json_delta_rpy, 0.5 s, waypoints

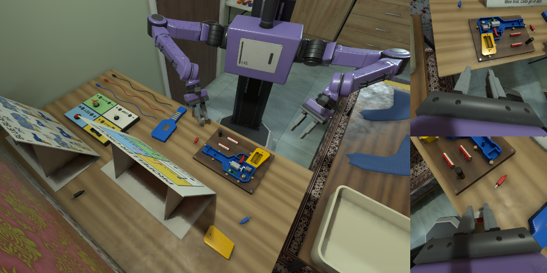R 495 -154 41, 38 43 -82, 75 -67 -1, 23. L 508 235 123, 51 -39 -77, -60 -80 1, 36. Base. Camera 1100 77 707, -59 -21 -78, -35 94 1

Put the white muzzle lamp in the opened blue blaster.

{"right": {"position": {"x": 0.0, "y": -0.1, "z": 55.8}, "grip": 0.20}, "left": {"position": {"x": -0.2, "y": 0.2, "z": 0.0}}}
